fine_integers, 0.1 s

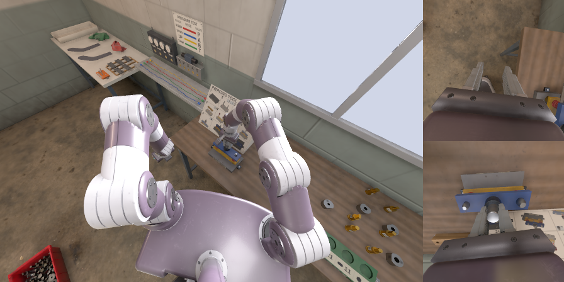R 483 21 155, 2 -1 -100, 38 93 0, 24. L 321 343 194, 23 35 -91, 83 -55 0, 44. Base. Camera 13 16 904, 53 12 -84, 21 -98 0
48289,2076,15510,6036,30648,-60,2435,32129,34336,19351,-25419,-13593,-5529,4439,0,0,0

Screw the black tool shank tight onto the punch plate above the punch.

47917,2030,15419,12814,28585,111,33,32094,34370,19353,-25425,-13598,-5530,4439,0,1,3
